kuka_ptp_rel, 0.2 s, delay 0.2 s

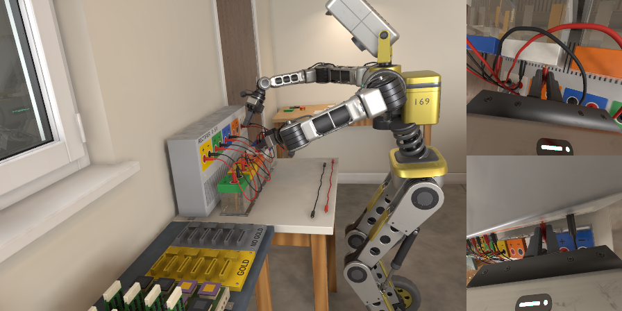R joints 94 44 -97 70 106 -55 -153, 628 -224 213, 40 39 -83, 0 -91 -42, 10. L joints 69 12 -96 94 1 -59 86, 540 -95 142, 83 -38 -41, 42 91 0, 11. Torso joints 372. Base. Camera 144 1418 579, 31 -91 -29, -95 -29 -11

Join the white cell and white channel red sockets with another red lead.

R: PTP_REL {A1 0.05, A2 0.11, A3 0.02, A4 0.21, A5 -0.07, A6 -0.04, A7 0.14}
R: GRIP(0.4)
L: PTP_REL {A1 -0.05, A2 0.01, A3 0.06, A4 -0.04, A5 0.01, A6 0.04, A7 -0.07}
L: GRIP(0.0)
